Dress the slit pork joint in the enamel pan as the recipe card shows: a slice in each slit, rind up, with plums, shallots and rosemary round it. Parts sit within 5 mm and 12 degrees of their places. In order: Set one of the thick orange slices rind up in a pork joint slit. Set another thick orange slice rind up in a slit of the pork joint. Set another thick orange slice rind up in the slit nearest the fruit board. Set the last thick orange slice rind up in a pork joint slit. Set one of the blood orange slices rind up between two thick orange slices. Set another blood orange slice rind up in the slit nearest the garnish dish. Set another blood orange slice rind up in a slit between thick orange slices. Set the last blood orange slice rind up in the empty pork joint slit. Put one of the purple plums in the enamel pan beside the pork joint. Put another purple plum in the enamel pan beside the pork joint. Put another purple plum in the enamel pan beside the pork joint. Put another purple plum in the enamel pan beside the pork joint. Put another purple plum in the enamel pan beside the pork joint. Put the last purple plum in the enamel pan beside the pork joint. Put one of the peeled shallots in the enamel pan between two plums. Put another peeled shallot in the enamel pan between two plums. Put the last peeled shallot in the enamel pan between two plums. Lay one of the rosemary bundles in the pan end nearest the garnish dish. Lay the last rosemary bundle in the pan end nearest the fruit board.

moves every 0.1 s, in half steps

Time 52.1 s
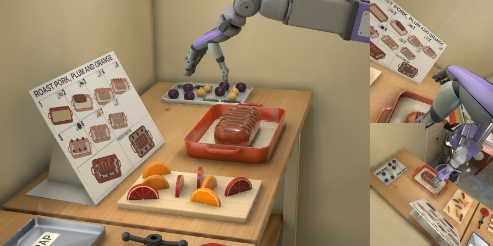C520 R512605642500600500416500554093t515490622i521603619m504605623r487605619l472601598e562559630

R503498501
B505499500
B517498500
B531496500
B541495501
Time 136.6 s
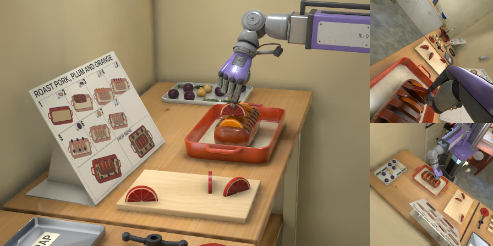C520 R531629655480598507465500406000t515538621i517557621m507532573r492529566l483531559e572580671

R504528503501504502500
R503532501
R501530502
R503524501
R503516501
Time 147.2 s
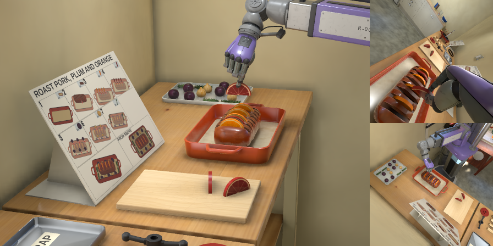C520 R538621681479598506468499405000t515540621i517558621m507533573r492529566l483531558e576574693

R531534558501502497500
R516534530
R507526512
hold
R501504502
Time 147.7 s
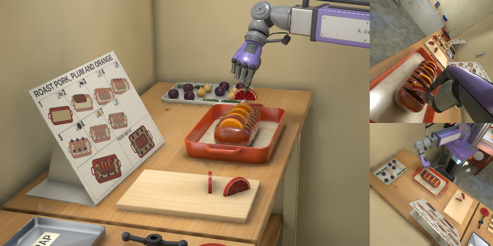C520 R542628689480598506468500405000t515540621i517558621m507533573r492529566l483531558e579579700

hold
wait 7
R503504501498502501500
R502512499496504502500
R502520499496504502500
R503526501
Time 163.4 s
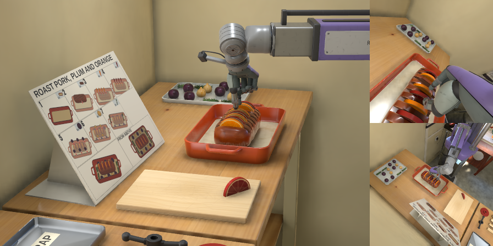C520 R535632667500600497534503594007t515530622i515568623m507536585r492530574l482531567e554581641

Ri500499500m499501502r499501503
Rl500501502
Ri500498500l500501502
R503492496t500501500i500498500r500500501
R501480486500498500500
R499476460500490500500
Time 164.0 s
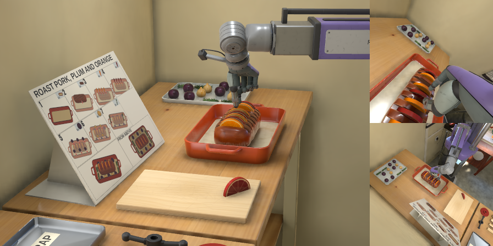C520 R535630665500600497533503594006t515530622i515566623m506536586r491531578l481532570e554580640

R495480423500480500500
R493490390500470500500
R490500369501460502500
R491508362501454502500
R491514357500452500500
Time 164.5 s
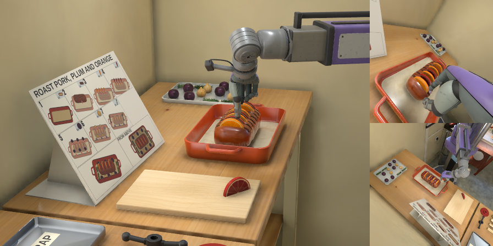C520 R533629638500600499506501600005t515530622i515566623m506536586r491531579l482532570e559579617

R492516359498454501500
R491516357498454501500
R491516357498452501500
R488516356499452503500
R489518358499454503500
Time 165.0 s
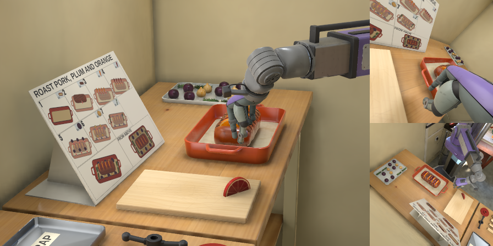C520 R530634599500600500463500593005t515530622i515566623m506536586r491531579l482532570e565583589

R490520364498456501500
R492520384498466501500
R493520411498478501500
R495520441498490501500
R497518465
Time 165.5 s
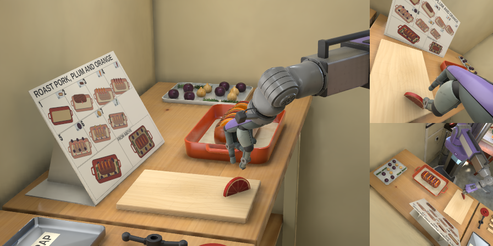C520 R528639575500600500444500583005t515530622i515566623m506536586r491531579l482532570e567587570

R499514485
hold
hold
hold
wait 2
R500506500
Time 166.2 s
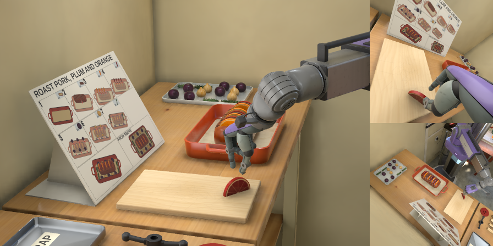C520 R528641574500600500444500583005t515530622i515566623m506536586r491531579l482532570e567589568

R498514501
R498526501
R500530500
R501528502
R501520502
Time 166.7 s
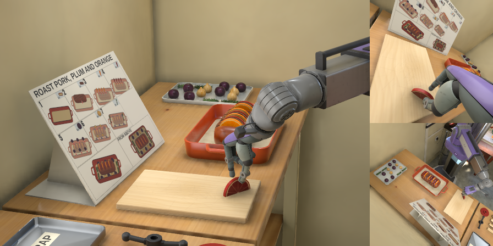C520 R527647573500600500444500583005t515530622i515566623m506536586r491531579l482532570e567594568

R501512502
hold
hold
Rt499502500i500498500
Rt500505500i501495499
Rt500505500
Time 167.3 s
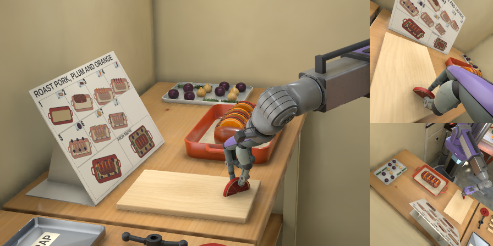C520 R527649573500600500444500583001t515533622i516562622m506536586r491531579l482532570e566596568

Rt500505500
Ri500499500
Rt500500499i500502500
Rt500505498m501499499r500500498l501500499
Rt500501500i499505501m501500500r500500499l501500500
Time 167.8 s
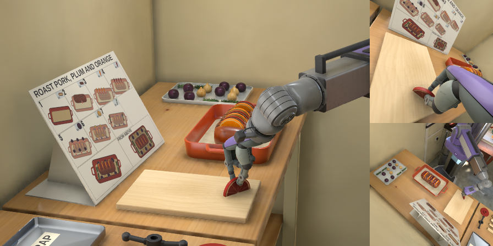C520 R527649573500600500444500583000t515538621i516562622m506536586r491531578l482532570e566596568

Ri500501501
Ri500497500m500500501
Rt500501500i500501500
Rt500506498i500496499m500499498r500499498l501500499
Rt500499500i500498500m499500500r500501500l500500501
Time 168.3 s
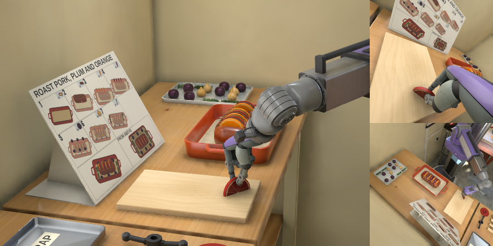C520 R527649573500600500444500583000t515540621i516562622m507536586r491531578l482532569e566596568

Rt500499500i500497499r500501500
Rt500499500i499505501
Rt500506498i500498500m500499498r500499498l501500499
Rt501508497i501496499m501498496r500499496l502499496
Ri501494499m501498496r500499496
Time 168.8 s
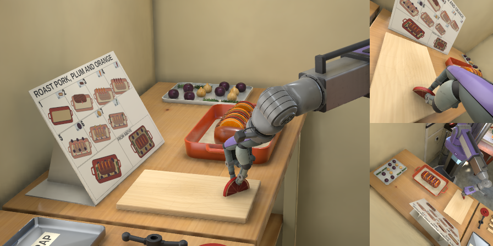C520 R527649573500600500444500583000t516541621i516561622m506536585r491531576l482531568e566596568

Rt500507498m501498496r500499496l502499496
Rm500498496r500499496l502499496
Ri500496499m500498496r500499496l501499496
Rt500508498i500495499m500498496r500499496l501500497
R502490504i501495499m500498496r500499496
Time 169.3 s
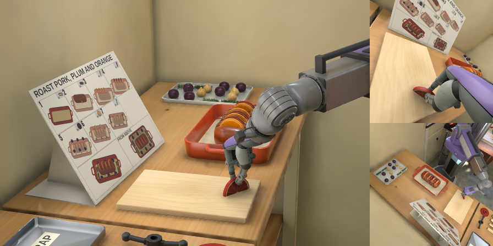C520 R527649573500600500444500583000t516541621i516561622m506535582r492530571l483530562e566596568

R500476504m500499496r500499496l501501498
R502464524500502500500t500509498m500499496r500499496
R505458556500508500500
R510458590500518500500t500509497i500494499m501499496r500500496l500500499
R514460613502530499500
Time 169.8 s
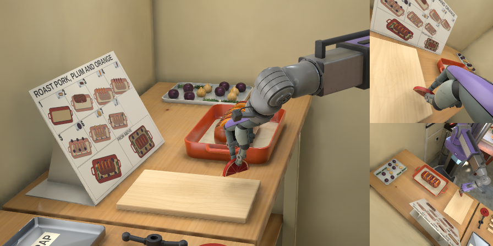C520 R528640586500600499451500587000t516542622i516560622m506535580r492529567l483531559e567589576

R513462625502536499500
R513464629502538499500m500499496r500500497
R512464632501538502500
R514466631501538502500
R515466633502540499500m500499496
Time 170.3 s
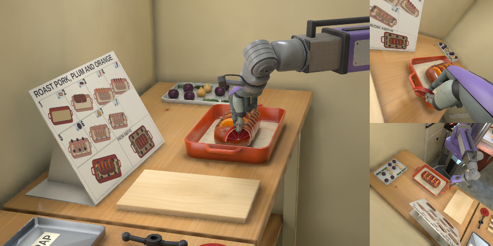C520 R531632615499600499479500598000t515542622i516560622m506535577r492529566l483530558e565582599

R515466633502540499500
R513468634502538499500
R513468634502538499500i501495499m501498498
R513468634502540499500
R514470631503540501500
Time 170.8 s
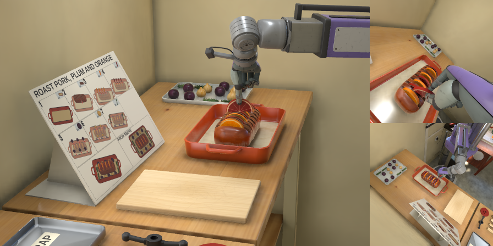C520 R535623651500600499516501599000t515542622i516560622m507533574r492529566l483530558e560575624

R515478628503534501500
R514492622502526499500
R510508603502518499500
R507524571
R504532541
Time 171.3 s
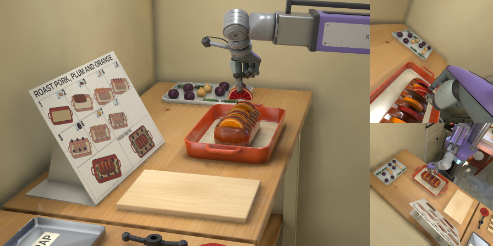C520 R537624676500600500532500595000t515542622i516560622m507533574r492529566l483530558e557575646

R503528519
R503518505
Rt501509496
R501500502
hold
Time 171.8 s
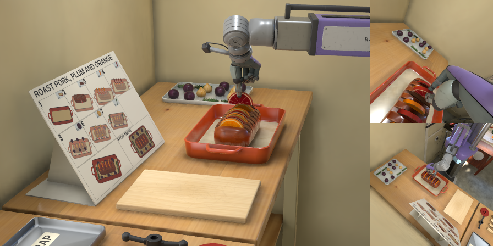C520 R537628677500600501532500595000t516542622i516561622m507533574r492529566l483530558e557579648

hold
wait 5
R503502501496502500500
R503508501494506501500
R503518501
R503526501
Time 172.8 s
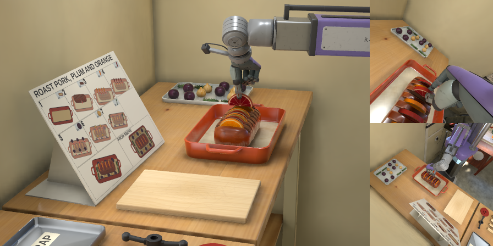C520 R537629677500600498534502594000t516542622i516561622m507533574r492529566l483530558e557580649

R503532501
R503532501
R503524501
R503516501
R503508501
